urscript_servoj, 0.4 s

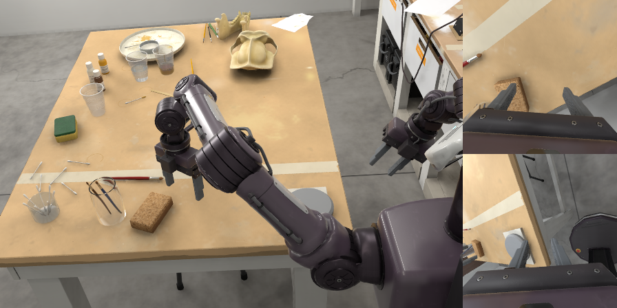R joints 130 30 -91 118 -57 28 -149, 378 66 102, 13 49 -87, -23 -84 -50, 42. L joints -3 143 -17 88 -76 54 49, 358 552 83, -6 -1 -100, -61 -79 4, 90. Torso joints 563. Camera -561 350 941, 77 6 -64, 1 -100 -9
servoj([2.2628, 0.5301, -1.5898, 2.0527, -1.0006, 0.4875, -2.6063]) # right
rq_move(157) # right
servoj([-0.0537, 2.4998, -0.2902, 1.5445, -1.3244, 0.9397, 0.8592]) # left
rq_move(46) # left
set_torso([0.563])

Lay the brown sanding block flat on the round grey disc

servoj([2.2631, 0.5297, -1.5890, 2.0520, -1.0006, 0.4885, -2.6059]) # right
servoj([-0.3105, 2.4869, -0.3383, 1.2485, -1.3259, 0.9889, 0.8871]) # left
